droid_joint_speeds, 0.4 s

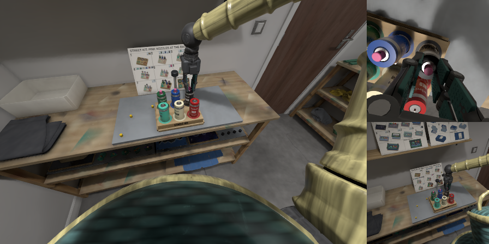R joints 139 20 41 105 -46 -61 41, 705 -59 997, 1 0 -100, 18 -98 0, 26. Torso joints 534. Camera 128 -3 1379, 65 -2 -76, -4 -100 0

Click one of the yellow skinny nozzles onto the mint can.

[0.04, 0.00, 0.03, -0.02, 0.04, -0.06, -0.01, 0.77, 0.001]
